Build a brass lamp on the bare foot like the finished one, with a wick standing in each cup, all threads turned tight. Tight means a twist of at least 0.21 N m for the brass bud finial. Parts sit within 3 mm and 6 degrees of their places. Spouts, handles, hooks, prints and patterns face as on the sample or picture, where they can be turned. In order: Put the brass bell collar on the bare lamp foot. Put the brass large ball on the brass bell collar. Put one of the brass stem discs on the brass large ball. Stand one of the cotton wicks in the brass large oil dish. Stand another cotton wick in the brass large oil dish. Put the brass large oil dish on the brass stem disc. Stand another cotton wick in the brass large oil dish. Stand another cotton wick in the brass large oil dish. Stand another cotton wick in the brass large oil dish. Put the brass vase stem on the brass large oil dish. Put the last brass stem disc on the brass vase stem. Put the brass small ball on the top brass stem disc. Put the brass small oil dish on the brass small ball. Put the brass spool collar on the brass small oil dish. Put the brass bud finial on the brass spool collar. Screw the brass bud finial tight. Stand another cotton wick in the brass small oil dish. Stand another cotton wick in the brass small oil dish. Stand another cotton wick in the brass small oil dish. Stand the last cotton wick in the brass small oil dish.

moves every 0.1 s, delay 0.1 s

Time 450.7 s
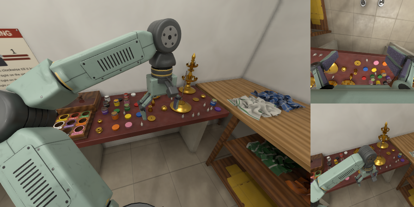C535 R507566326500600500407500464120e432537287

hold
R500497500
R500490500e500491500
R500482500e500482500
R500477500e500477500
R500477500e500478500
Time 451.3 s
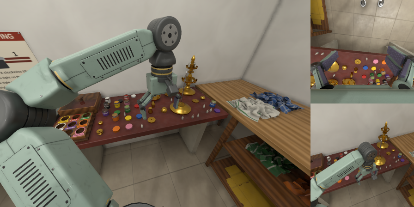C535 R507565326500600500407500464120e432538287

R500479500e500479500
R500485500e499482500
R500494500
hold
hold
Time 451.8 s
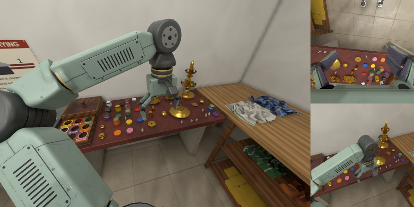C535 R507566326500600500407500464120e431537287

hold
hold
hold
B501497501
B504492502
B507487503
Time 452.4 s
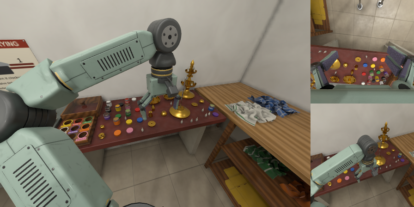C535 R507566326500600500407500464120e432537287

B509482504
B511477505
B513472507
B515468508
B517465508
